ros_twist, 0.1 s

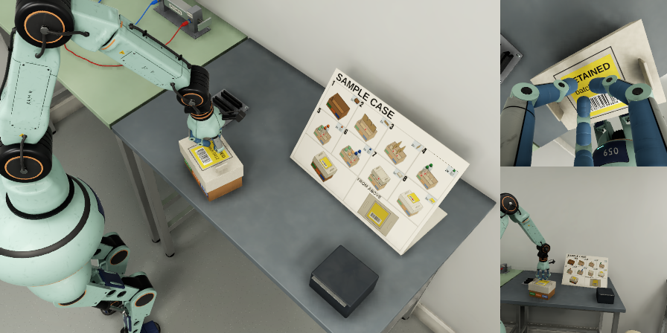R 397 -145 130, 17 5 -98, -90 -41 -18, 17, tips 0 -17 144, 14 8 144, -14 8 144. Base. Camera -41 -926 1217, 35 48 -80, 80 -60 -1

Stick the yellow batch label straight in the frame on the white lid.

twist: {linear: {x: 0.013, y: 0.004, z: 0.001}, angular: {x: 0.03, y: -0.26, z: -0.58}}
gripper: {position: 0.000}
thumb: {thumb_x: 0.000, thumb_y: 0.000, thumb_z: 0.000}
index: {index_x: 0.001, index_y: 0.002, index_z: 0.010}
middle: {middle_x: -0.006, middle_y: 0.002, middle_z: 0.010}
cmd_vel: {linear: {x: 0.000, y: 0.000}, angular: {z: 0.00}}
